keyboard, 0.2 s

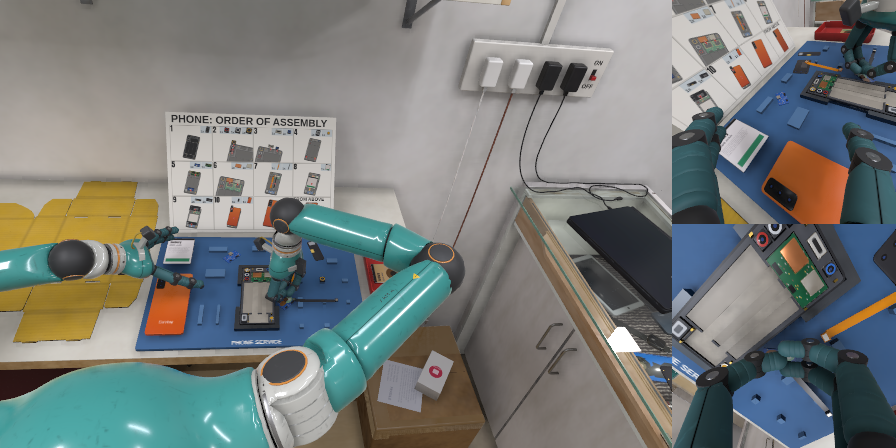R -30 826 695, 0 100 0, 51 0 86, 0, tips 0 -6 128, 12 3 130, -12 2 130. L -257 767 729, 65 49 57, 57 19 -80, 126, tips 0 75 145, 12 -74 147, -12 -74 147. Base. Camera 849, 7 65 75, 99 -11 0

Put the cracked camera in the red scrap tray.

R> r11 thumb 0 -2 2 index 0 1 1 middle 0 1 1
